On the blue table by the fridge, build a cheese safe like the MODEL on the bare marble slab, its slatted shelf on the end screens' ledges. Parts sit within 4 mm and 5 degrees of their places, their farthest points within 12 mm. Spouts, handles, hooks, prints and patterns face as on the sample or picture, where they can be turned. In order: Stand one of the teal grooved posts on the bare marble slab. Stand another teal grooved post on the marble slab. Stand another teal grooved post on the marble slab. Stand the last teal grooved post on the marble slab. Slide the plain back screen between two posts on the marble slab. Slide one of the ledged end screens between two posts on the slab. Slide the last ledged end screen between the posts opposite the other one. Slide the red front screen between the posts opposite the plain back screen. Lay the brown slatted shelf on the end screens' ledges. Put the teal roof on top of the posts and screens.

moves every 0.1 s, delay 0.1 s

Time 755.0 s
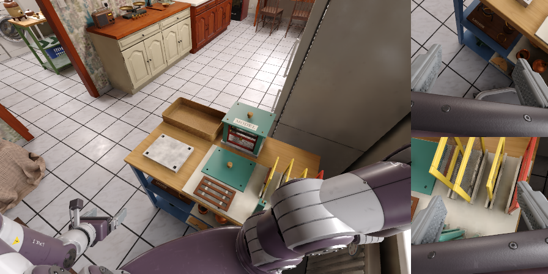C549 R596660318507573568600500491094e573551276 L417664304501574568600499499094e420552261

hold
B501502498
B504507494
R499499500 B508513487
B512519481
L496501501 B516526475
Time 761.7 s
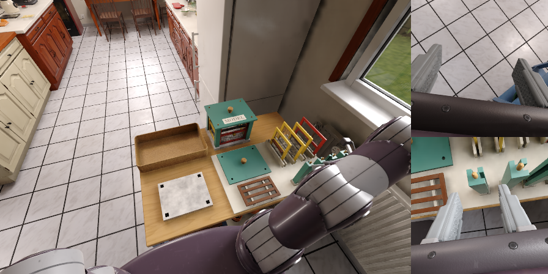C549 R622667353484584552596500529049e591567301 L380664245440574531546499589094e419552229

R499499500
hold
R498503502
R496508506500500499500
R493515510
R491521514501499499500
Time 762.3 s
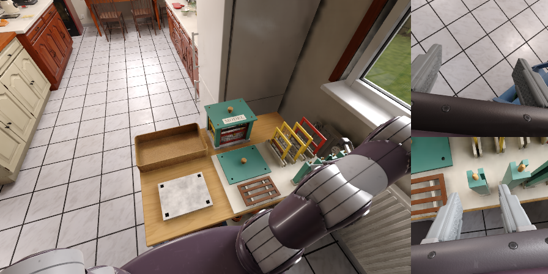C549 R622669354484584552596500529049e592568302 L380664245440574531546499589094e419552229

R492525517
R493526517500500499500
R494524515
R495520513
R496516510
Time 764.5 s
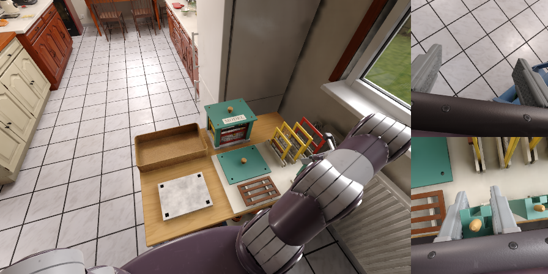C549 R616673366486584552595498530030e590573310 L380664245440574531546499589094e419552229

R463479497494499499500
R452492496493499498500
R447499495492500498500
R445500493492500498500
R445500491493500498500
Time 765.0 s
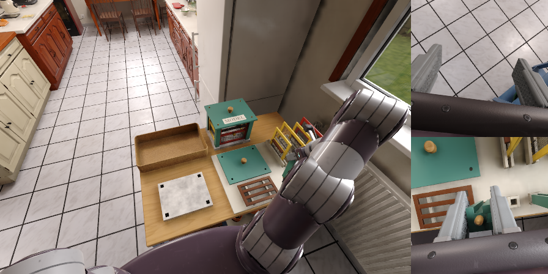C549 R593666364489590542595498530026e575558311 L380664245440574531546500589094e419552229

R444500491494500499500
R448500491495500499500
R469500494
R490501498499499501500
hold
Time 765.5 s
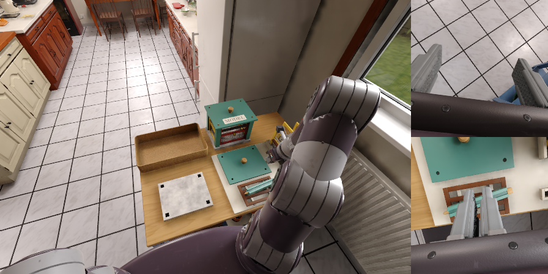C549 R571666361492594534596497529010e559552312 L380664245440574531546499589094e420552229

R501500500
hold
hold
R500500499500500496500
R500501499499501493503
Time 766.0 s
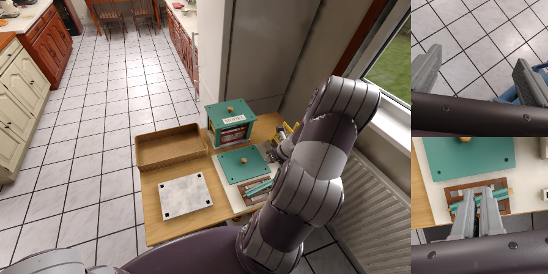C549 R571666360492594534595498530010e559552312 L380664245440574531546499589094e420552229

R500502498498501492500
R500504497498499491500
R498506496497496489500
R497507494495495487503
R496509493494493486500
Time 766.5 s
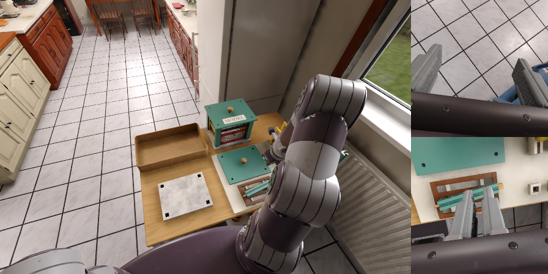C549 R570669359508595530593482533016e554552313 L380664245440574531546499589094e420552229

R495510493494491487500
R494510493494490488500
R494510492494489489504
R494511492493489490500
R494511492493488490500
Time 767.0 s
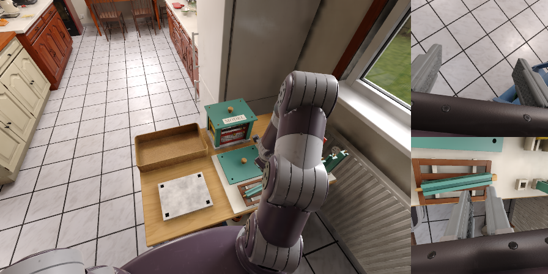C549 R568674356524594523580468550020e548554321 L380664245440574531546499589094e420552229

R493510493493488490500
R493510493493488491504
R494510493494488491500
R494510493494488491500
R494510493493487492500
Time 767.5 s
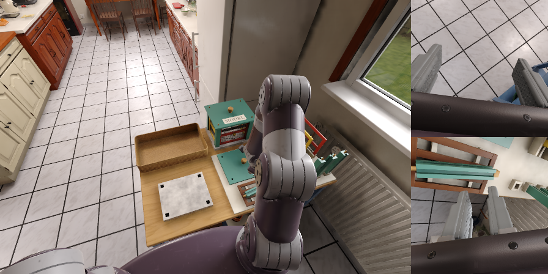C549 R564680351538591517558462572024e541559328 L380664245440574531546499589094e420552229

R494510493493487492504
R494509493494488492500
R493509494494488492500
R493510494493487492500
R494510494493487492504
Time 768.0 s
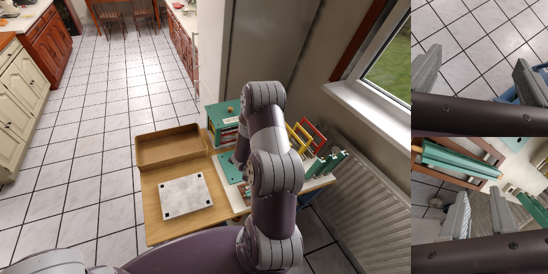C549 R560686348548586516532466588028e533566334 L380664245440574531546499589094e420552229

R494509494494487492500
R494509494494487492500
R494509495494487492500
R494509495494487492504
R494509494494487492500
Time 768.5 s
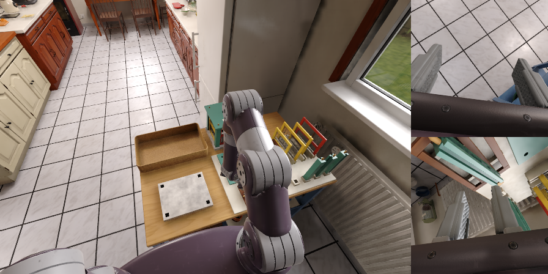C549 R556691345557580519504474597036e523576338 L380664245440574531546499589094e420552229

R494509494494487492500
R493509495494487492500
R494508495494487491504
R494508495494487491500
R494509495495487492500
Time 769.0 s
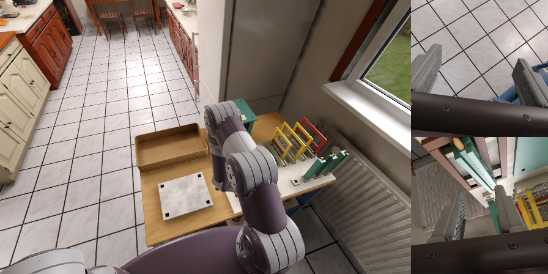C549 R553696342565572525477488596040e512586340 L380664245440574531546499589094e420552229

R495507496496490494500
R497505497497492495504
R497504498497493496500
R497504498497494496500
hold
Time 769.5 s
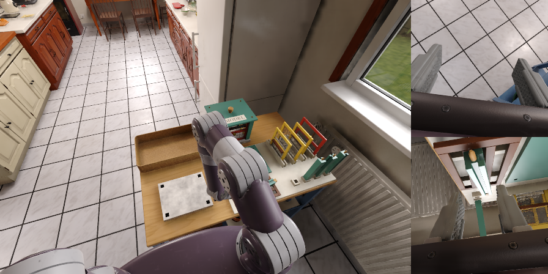C549 R550700341567567531460497592044e503594338 L380664245440574531546499589094e420552229

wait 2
R501500499
R502501500
R506506502500499501500
R512512505
R518517508501499501500
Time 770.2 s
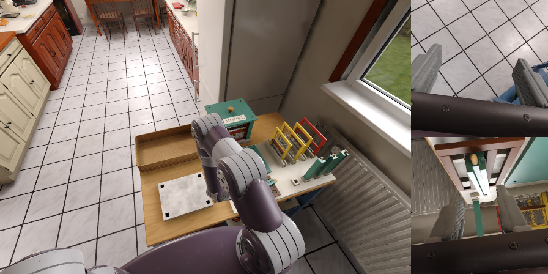C549 R551702341567567532457500591044e503597339 L380664245440574531546499589094e420552229

R520519509501499502500
R517517508
R514514506
R512511505
R509509504
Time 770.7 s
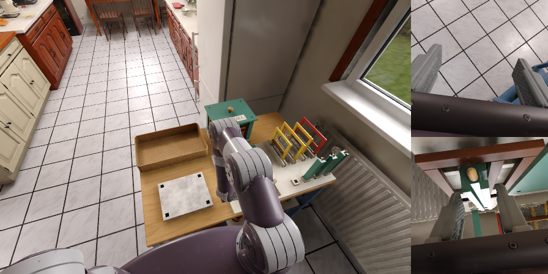C549 R560711345566568533457498590044e516606345 L380664245440574531546499589094e420552229

R505505502
hold
hold
R500499500500500500466
hold
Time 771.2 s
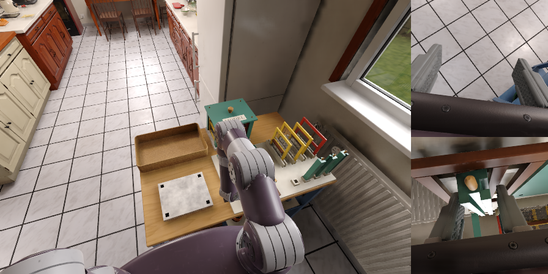C549 R562713347566567533457498590044e519609346 L380664245440574531546499589094e420552229

hold
R501500499
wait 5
R501500499
hold
hold
hold
R501490500
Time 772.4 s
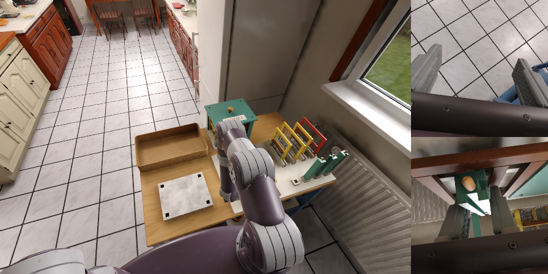C549 R562713347566567533457498590029e520609346 L380664245440574531546499589094e420552229

R501480500
R500476499
R497476498500501501500
R485474496500503505500
R472472493499505510500
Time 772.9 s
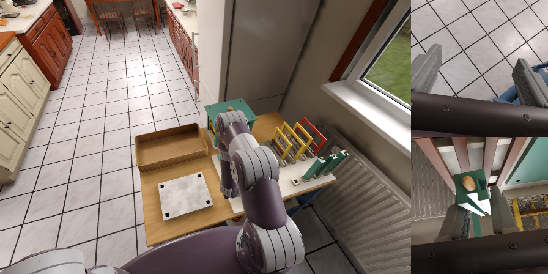C549 R562704346565568533457498590029e519598345 L380664245440574531546499589094e420552229

R464473490498506513500
R460476489497506514500
R459479489497506515500
R460482490497506516500
R460483490497505516500
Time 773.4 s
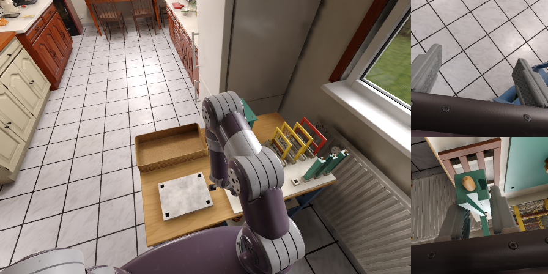C549 R540689341548584524469491595029e511574333 L380664245440574531546499589094e420552229

R460484490496504516500
R460486490496503517500
R460487491496503517500
R460487491496503517500
R461489491496502517500
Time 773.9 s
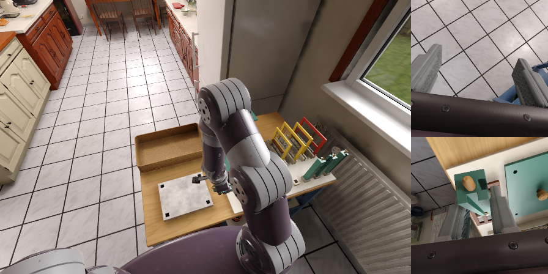C549 R518681335522596516478489597029e509558321 L380664245440574531546499589094e420552229

R461490490495501517500
R461490491495501517500
R462491491495500516500
R463492491495499516500
R463492491495499517500
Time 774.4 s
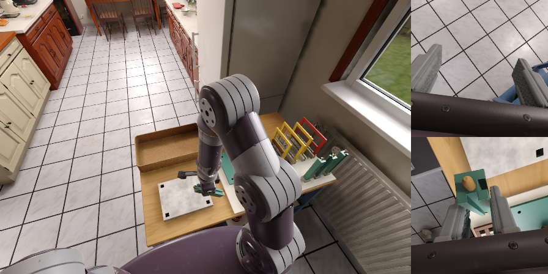C549 R497676330493599507482491598029e510552313 L380664245440574531546499589094e420552229

R463493491494499517500
R463494491494498517500
R463494492494497517500
R464495492495497516500
R466496491495497516500
